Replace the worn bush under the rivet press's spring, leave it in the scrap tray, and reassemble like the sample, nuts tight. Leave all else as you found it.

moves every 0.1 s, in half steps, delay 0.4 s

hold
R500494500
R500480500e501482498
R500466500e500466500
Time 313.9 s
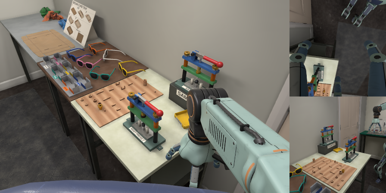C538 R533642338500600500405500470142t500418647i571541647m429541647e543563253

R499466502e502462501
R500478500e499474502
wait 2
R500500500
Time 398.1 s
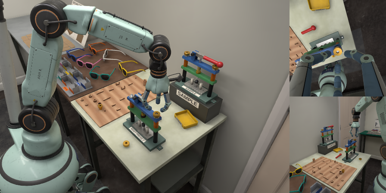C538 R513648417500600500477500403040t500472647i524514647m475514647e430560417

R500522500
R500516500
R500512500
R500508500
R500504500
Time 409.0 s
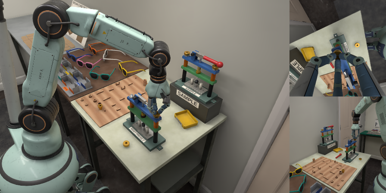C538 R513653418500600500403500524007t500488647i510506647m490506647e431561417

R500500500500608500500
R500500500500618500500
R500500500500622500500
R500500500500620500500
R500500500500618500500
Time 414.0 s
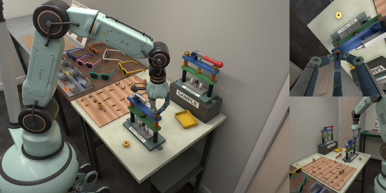C538 R513654418501600500522500597005t500489646i510505646m490505646e432561417

R499512502499378502500i501502501m500505501
R499512502500378500500m500505501
R499506502500404500500m500505501
R499498502499452502500t500496502
R499494502
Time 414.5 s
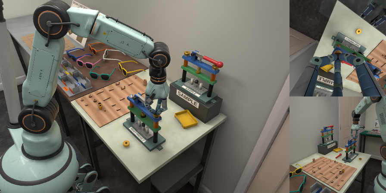C538 R513654417500600500423500563005t500490646i510506646m490505646e432561417

Rt500497501i500499500m499499500
Rt500501499m499496500
Rt500502498
Rt500502499
R501500498500526500500
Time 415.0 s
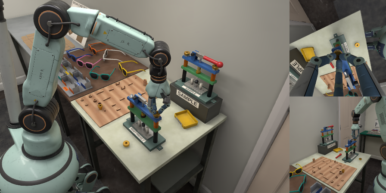C538 R513653418500600500403500525010t500486648i510507647m491510647e431561417

R501500498500574500500t500501500
R500500500500606500500
R499500502500616500500
R500500500498618499500
R500500500498620499500
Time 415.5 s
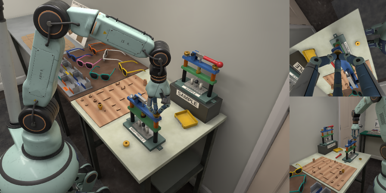C538 R513653417500600500408500539007t500488647i510506647m490506647e432561417

R500500500500618500500
R500500500500622500500
R500500500498618499500
R500500500498620499500
R500500500500620500500
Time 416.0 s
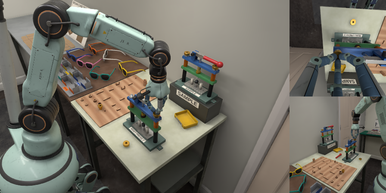C538 R513653418500600500492500600007t500489647i510506647m490506647e431561417

R500500500500618500500
R500500500500622500500
R500500500498622499500
R500500500498620499500
R500500500500618500500
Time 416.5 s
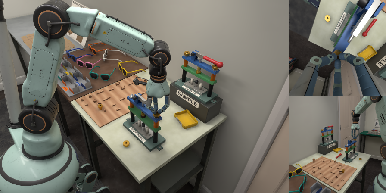C538 R513653418500600500586500552007t500489647i510506647m490506647e431561417

R500500500500618500500
R500500500498620499500
R500500500498620499500
R500500500501618498500
R500500500501618498500
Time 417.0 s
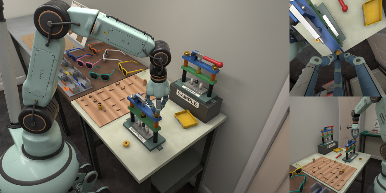C538 R513653418499600500583500445007t500489647i510506647m490506647e432561417

R500500500498618499500
R500500500498618499500
R500500500500620500500
R500500500500620500500
R500500500500618500500
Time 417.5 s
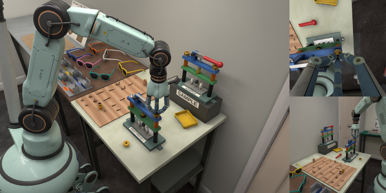C538 R513653418500600500487500401007t500489647i510506647m490506647e432561417

R500506500498594499500
R500514500498544499500
R500514500500484500500
R501512498502426501500
R501512498501392503500m501500500
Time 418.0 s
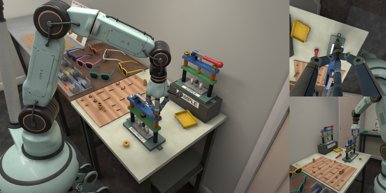C538 R513653418500600501406500466007t500489647i510506647m490506647e432561417

R500512500499380502500
R500512500500378500500i500499500
R500512500502376501500
R500512500501378503500
R500512500499376502500
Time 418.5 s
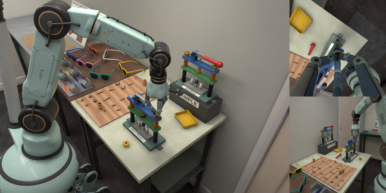C538 R513654417500600500439500421006t500489647i510506647m490505647e432561417

R500512500500378500500
R498512499502376501500m502501500
R498512499501376503500t500499500
R500510500499376502500
R500510500499378502500m501502500
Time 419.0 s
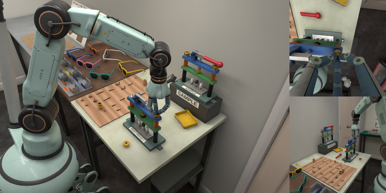C538 R513653417500600500534500406006t500489646i510506646m490505647e432561417

R498510499499378502500
R498510499499376502500
R498510499499376502500t500499501
R499510497501378503500
R499510497501378503500
